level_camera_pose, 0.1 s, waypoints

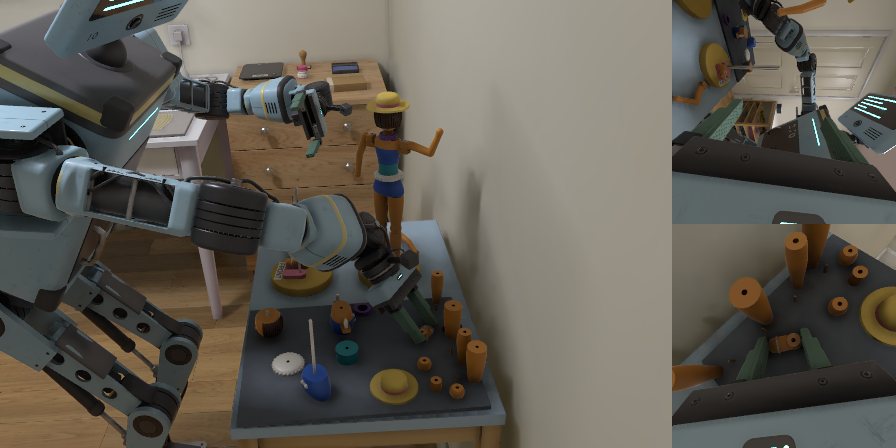R 128 715 873, 55 77 -33, -51 0 -86, 45. L -100 498 1342, -15 6 -99, -22 -97 -3, 110. Base. Camera 741, -2 49 87, 100 5 0
R532679468555577467449500414045 L475625585485506401478403497110 B500500500

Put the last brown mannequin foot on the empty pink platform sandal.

R532664468555577467449500414043 L475624585
